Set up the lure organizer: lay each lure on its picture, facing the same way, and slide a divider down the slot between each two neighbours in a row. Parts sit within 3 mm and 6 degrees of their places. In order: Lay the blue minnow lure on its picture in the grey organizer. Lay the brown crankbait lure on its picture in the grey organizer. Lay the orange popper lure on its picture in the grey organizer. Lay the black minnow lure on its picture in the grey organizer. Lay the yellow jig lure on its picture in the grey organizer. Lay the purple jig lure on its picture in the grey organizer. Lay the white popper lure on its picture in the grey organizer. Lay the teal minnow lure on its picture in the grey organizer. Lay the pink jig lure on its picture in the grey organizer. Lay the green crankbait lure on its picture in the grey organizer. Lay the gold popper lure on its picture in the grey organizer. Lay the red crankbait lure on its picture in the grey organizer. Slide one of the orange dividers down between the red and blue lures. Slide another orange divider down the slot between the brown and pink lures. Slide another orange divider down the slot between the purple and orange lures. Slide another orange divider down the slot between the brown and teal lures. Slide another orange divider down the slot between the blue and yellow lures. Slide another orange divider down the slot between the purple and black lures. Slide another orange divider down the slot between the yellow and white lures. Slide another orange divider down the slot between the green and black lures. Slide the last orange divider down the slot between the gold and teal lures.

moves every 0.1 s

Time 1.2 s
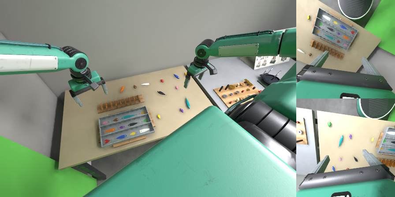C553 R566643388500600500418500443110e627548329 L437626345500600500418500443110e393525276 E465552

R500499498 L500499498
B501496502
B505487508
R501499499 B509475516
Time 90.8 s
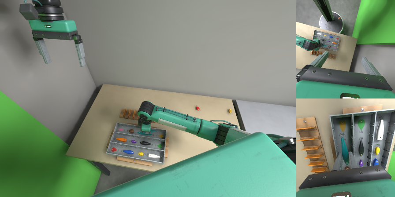C551 R497693341501600499489499401020e585639307 L430572345495596473400498510110e394496277 E481550

R477510504501508500500
R489514502
R496516500500501501500
R500515499
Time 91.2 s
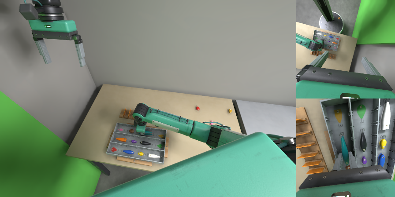C551 R492699342501600499484499401020e577641306 L430572345495596473400498510110e394496277 E481550

R500511499
R500506499
R500503499
hold
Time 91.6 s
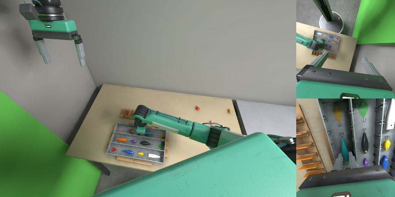C551 R492702342501600499484499401020e577642305 L430572345495596473400498510110e394496277 E481550

hold
hold
hold
R501499499
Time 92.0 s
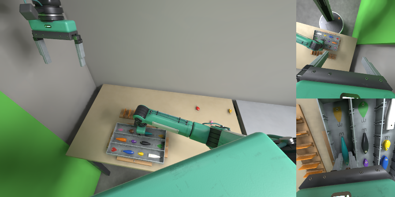C551 R492702342501600499484499401020e577642305 L430572345495596473400498510110e394496277 E481550

hold
R501499499
hold
hold
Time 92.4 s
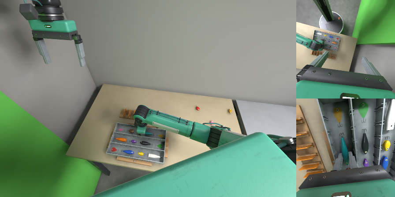C551 R492702342501600499484499401020e577642305 L430572345495596473400498510110e394496277 E481550

hold
hold
hold
hold
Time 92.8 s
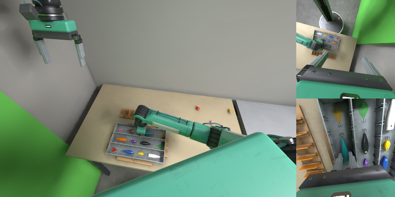C551 R493702342501600499484499401020e577642305 L430572345495596473400498510110e394496277 E481550

R500501499
R500503500501501500500
hold
R500500499500500500506
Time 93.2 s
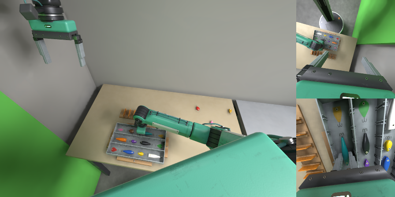C551 R492703342501600500483500401020e577642305 L430572345495596473400498510110e394496277 E481550

hold
R501500499
hold
R500498499
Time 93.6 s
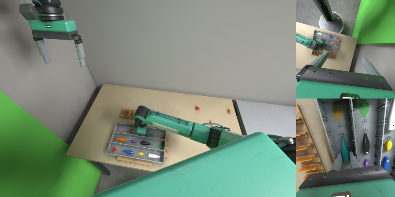C551 R493703342501600500484500401026e577642305 L430572345495596473400498510110e394496277 E481550

R500493499
R500486499
R502480499
R504478500500502500500
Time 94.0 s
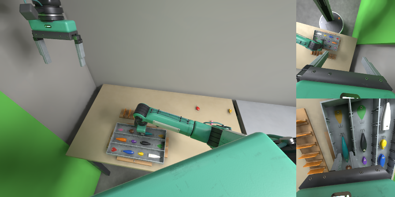C551 R493697342501600500483500401026e578641306 L430572345495596473400498510110e394496277 E481550

R512482501500506499500
R523488503500510499500
R537494505500516500500
R550498506500522500509
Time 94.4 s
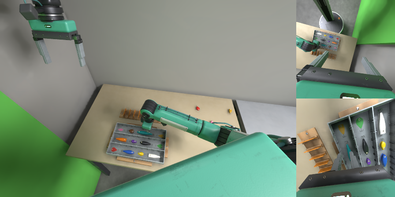C551 R505693344501600500465500406026e586640304 L430572345495596473400498510110e394496277 E481550

R559499508500527500500
R563500509500529500500e545489482
R565500509500529500500
R565500509500529500500
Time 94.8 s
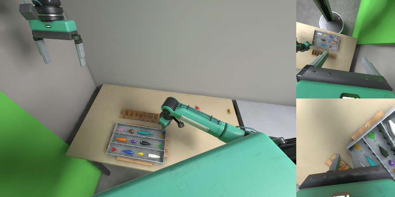C551 R535693348500600499426500433035e609634293 L430572345495596473400498510110e394496277 E481550

R565499509501530500500
R564499509500529499500
R565499509500529499500
R565499509500529500500
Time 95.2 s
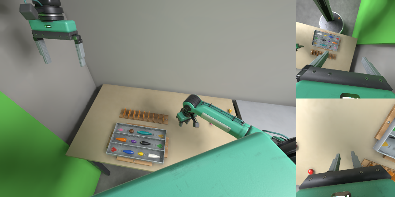C551 R560693352500600499406500466035e621628286 L430572345495596473400498510110e394496278 E481550

R565499509500529500500
R565500509500529499500
R564501509500529499500
R563502509500529499500
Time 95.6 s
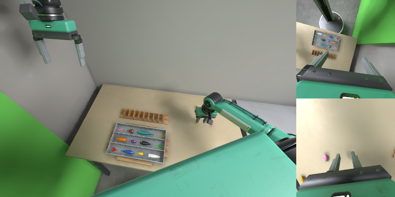C551 R588693356500600499400500509035e631620278 L430572345495596473400498510110e393496278 E481550

R555505507501526499500
R547509506501521499500
R534510504500515500500
R521509502500509500500
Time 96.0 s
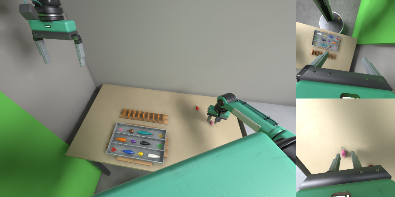C551 R606697359500600499407500537035e634618274 L430572345495596473400498510110e393496278 E481550

R510505500501505499500
R502502499
R499500499
hold
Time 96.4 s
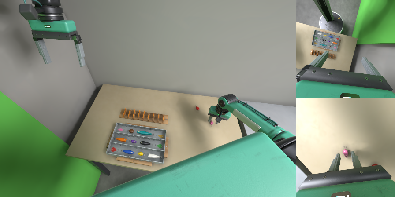C551 R607699359501600500408501539035e634619273 L430572345495596473400498510110e393496278 E481550

hold
hold
hold
hold
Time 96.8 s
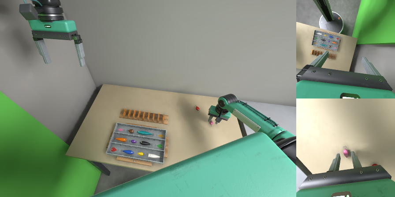C551 R607699359501600500408501539035e634619273 L430572345495596473400498510110e393496278 E481550

R499498498
hold
hold
hold
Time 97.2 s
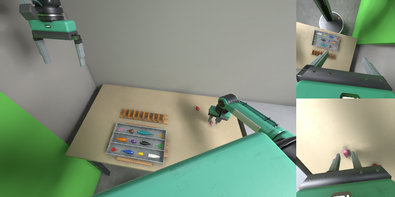C551 R607699359501600500408501539035e634619273 L430572345495596473400498510110e393496278 E481550

R499502499500499500500
R499506499500498500500
R499509498500498500500
R499509499500498501500
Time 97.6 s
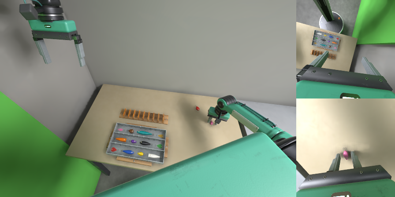C551 R607702359501600499407501537035e633620274 L430572345495596473400498510110e393496278 E481550

R499507499
R500504499500500500500
hold
hold
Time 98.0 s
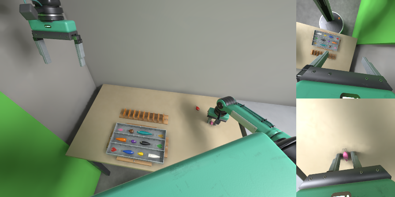C551 R607704359500600499407500536035e632621274 L430572345495596473400498510110e393496278 E481550

R499499498500500500480
hold
hold
hold
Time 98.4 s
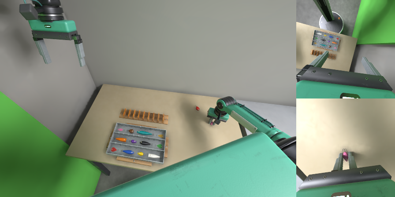C551 R607704359500600499407500536017e632621274 L430572345495596473400498510110e393496278 E481550

R500498499
R500494499
R499491499
R499489499
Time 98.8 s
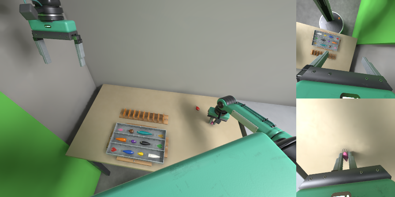C551 R607702359500600499407500536017e633620274 L430572345495596473400498510110e393496278 E481550

R500490499
R500493499
R500496499
hold
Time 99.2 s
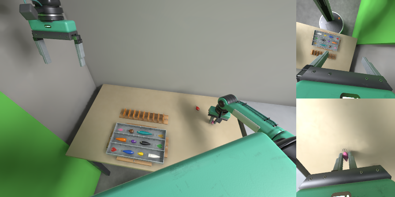C551 R607700359500600499407500536017e634619274 L430572345495596473400498510110e393496278 E481550

hold
hold
R497493498500499500500
R492487498500498500500
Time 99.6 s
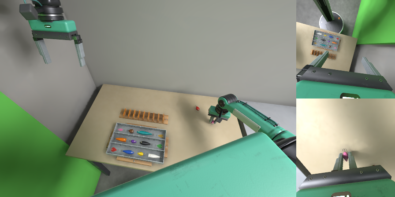C551 R606698359500600499407500536017e634619274 L430572345495596473400498510110e393496278 E481550

R482482498500494500500
R469481496500490500500
R454486495500485500500
R444493495500481500500
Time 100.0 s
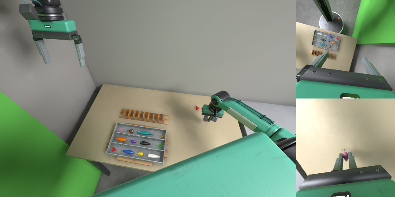C551 R591692358500600499402500519017e634618276 L429572345495596473401498510110e393496278 E481550

R436497494500478500500
R434498494500478500500
R431499494500477501500
R432499494500477501500
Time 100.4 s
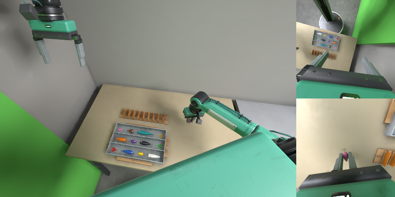C551 R563692356500600499401500485017e624626284 L430572345495596473401498510110e394496278 E481550

R433499493500477500500
R432499493500477500500
R432498494500478501500
R433498494500478501500
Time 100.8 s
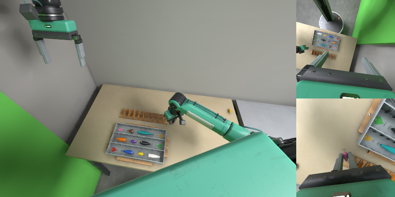C551 R535692354501600499411500454017e608635294 L430572345495596473401498510110e394496278 E481550

R433499493500477500500
R432499493500477500500
R433499494500478500500
R433499494500478501500
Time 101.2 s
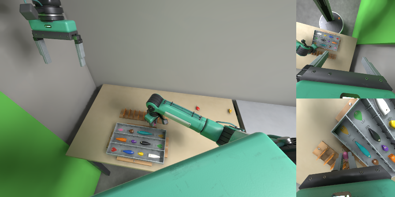C551 R506692352501600499432500426017e588639304 L430572345495596473401498510110e394496277 E481550

R433499493500477501500
R433498493500477501500
R433498493501477500500
R435499494501478500500
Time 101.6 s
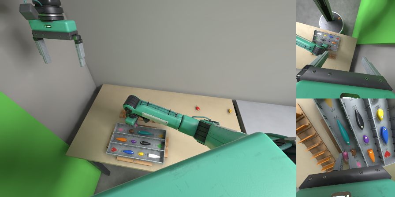C551 R477692350502600499461500408017e565639312 L430572345495596473400498510110e394496277 E481550

R441499494500480501500
R451500495500483501500
R464505496500488501500
R478511497500493500500
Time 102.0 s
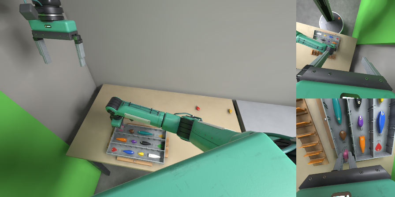C551 R458694348501600499482499402017e546636315 L430572345495596473400498510110e395496277 E481550

R490515499500496500500
R497516499
R501515499
R501511499
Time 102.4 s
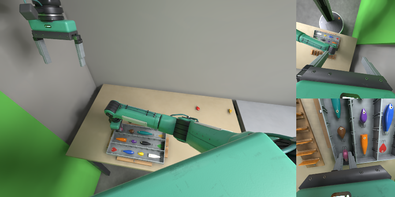C551 R456701348502600499485499401017e541636314 L430572345495596473400498510110e394496277 E481550

R501506499
R501503499
hold
hold
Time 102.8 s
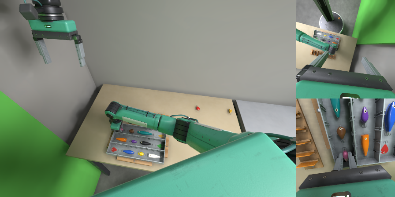C551 R456703348501600499485499401017e541637314 L430572345495596473400498510110e394496277 E481550

hold
hold
hold
R502499499
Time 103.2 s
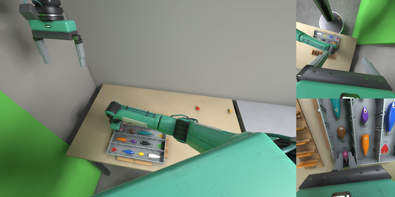C551 R456703348501600499485499401017e541637314 L430572345495596473400498510110e394496277 E481550

hold
hold
hold
hold
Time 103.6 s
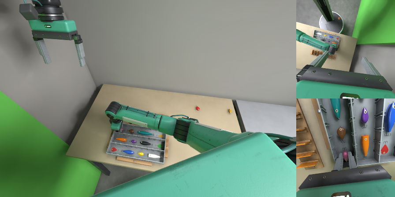C551 R457703348501600499485499401017e542637314 L430572345495596473400498510110e394496277 E481550

hold
hold
R501500500501500501500
R500502500
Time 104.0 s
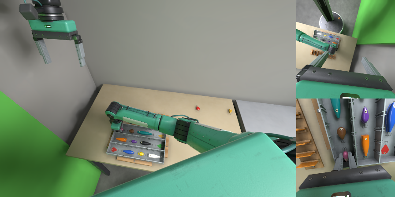C551 R457703348501600500485500401017e542637313 L430572345495596473400498510110e394496277 E481550

hold
R500501499500500500506
hold
R501498499
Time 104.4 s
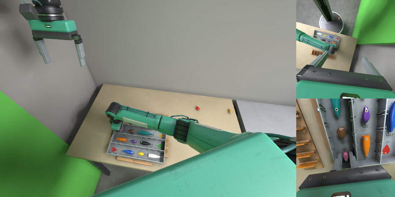C551 R457704348501600500485500401023e542637313 L430572345495596473400498510110e394496277 E481550

R501492499
R501487500
R502480499
R504477498500501500500
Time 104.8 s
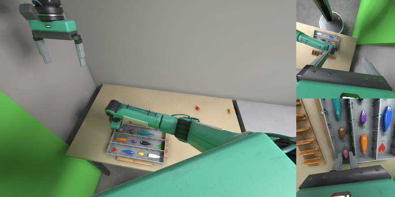C551 R457697348501600500484500401023e543637314 L430572345495596473400498510110e394496277 E481550

R512481495500504500500
R523488491500507500500
R537494486500511500500
R549498482500514500520
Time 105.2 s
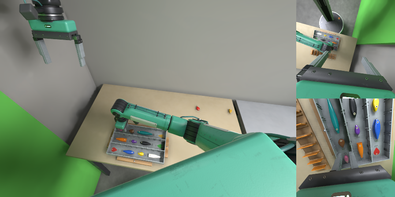C551 R469693344500600500472500404023e553639313 L430572345495596473400498510110e394496277 E481550

R558500479500517500500
R562500477500518500500
R562500476500518500500
R563500476500519499500
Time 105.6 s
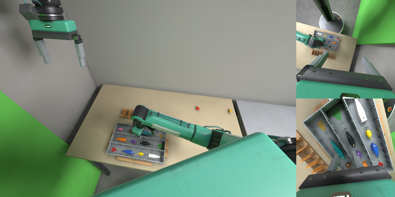C551 R494693334500600500448500415043e577644302 L430572345495596473400498510110e394496277 E481550

R563500476500519499500e558496473
R563500476499519500500
R562500476499519500500
R562500476500519499500
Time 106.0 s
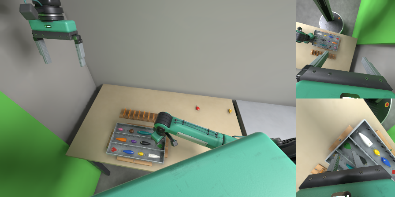C551 R521693324500600500426500433043e603640289 L430572345495596473400498510110e394496278 E481550

R562499476500519499500
R563499476500519500500
R562500476500518500500
R562500476500518499500
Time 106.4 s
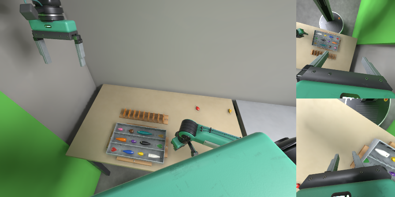C551 R547693314500600500410500455043e626628274 L430572345495596473400498510110e394496278 E481550

R562500476500519499500
R562499476500519500500
R560499477500518500500
R558499477500517499500
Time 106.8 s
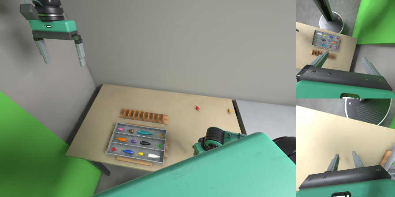C551 R573693305500600500402500481043e646603265 L430572345495596473400498510110e393496278 E481550

R554500478500517499500e525427517
R551500479500516500500e515417545
R551500480500515500500e500416567
R552500479499516500500e487428569
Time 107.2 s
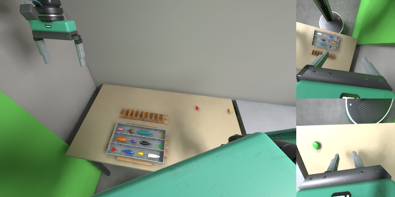C551 R595693296500600500400500504043e652569281 L429572345495596473401498510110e393497278 E481550

R553501479499517500500e484449550 Le501501502
R552505479500516500500
R545508481500514500500
R532509485500510499500
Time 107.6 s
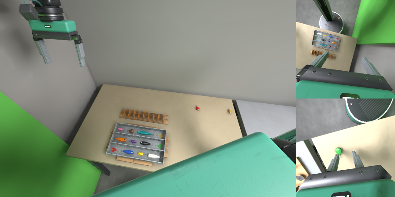C551 R616696288500600499403500526043e648554294 L430572345495596473400498510110e393496278 E481550

R520508490500507499500
R509505495
R503502498
hold
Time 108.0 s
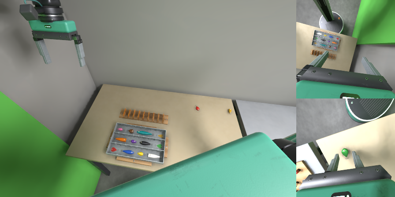C551 R620699287501600499405501530043e649556292 L429572345495596473400498510110e393497278 E481550

hold
hold
hold
hold
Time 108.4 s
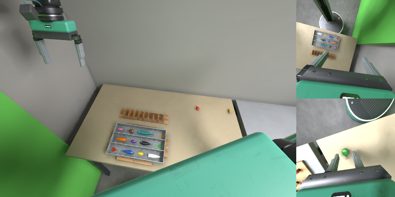C551 R620699287501600500405501530043e649556292 L429572345495596473400498510110e393496278 E481550

R499499499
R498499498
hold
hold
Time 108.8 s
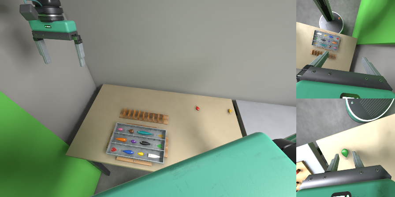C551 R619699287501600499405501530043e649556292 L429572345495596473400498510110e393497278 E481550

hold
hold
hold
hold
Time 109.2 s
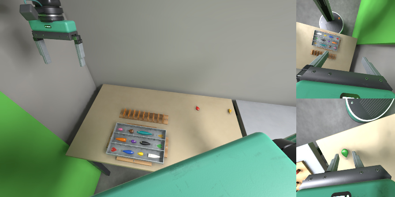C551 R619699287501600499405501530043e649556292 L429572345495596473400498510110e393497278 E481550

R500502498500497500500
R501506496500493500500
R501509496501494501500
R501510497501497501500
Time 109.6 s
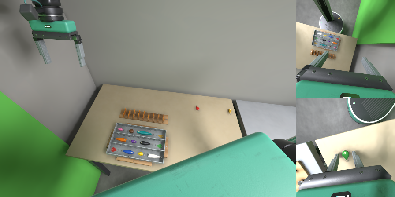C551 R620702286500600500403500523043e650559290 L429572345495596473400498510110e393496278 E481550

R500507498
R499504499
hold
hold
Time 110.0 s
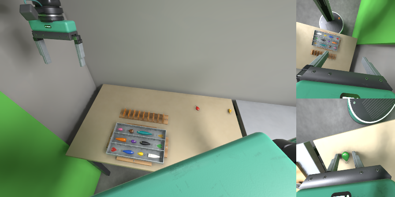C551 R620704286500600500403500523043e650561288 L429572345495596473401498510110e393497278 E481550

hold
R500499498500499500479
hold
hold
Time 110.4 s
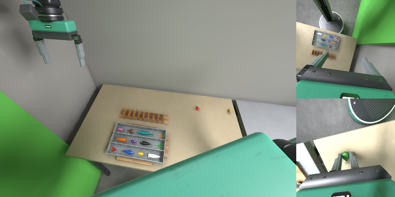C551 R620704286500600500402500522024e650561288 L429572345495596473400498510110e393497278 E481550

hold
R499496499
R499492498
R500490498
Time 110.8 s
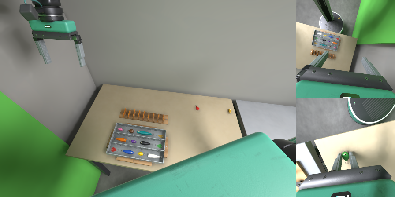C551 R619702286500600500402500522024e650560289 L429572345495596473401498510110e393497278 E481550

R500490499
R500492499
R500494499
hold
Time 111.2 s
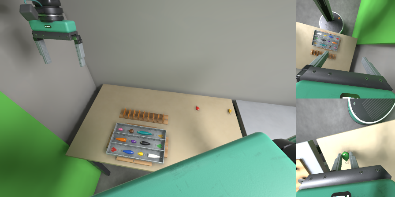C551 R620700286500600500402500522024e649557291 L429572345495596473400498510110e393497278 E481550

hold
hold
R497494499500499499496
R493488501500497499509
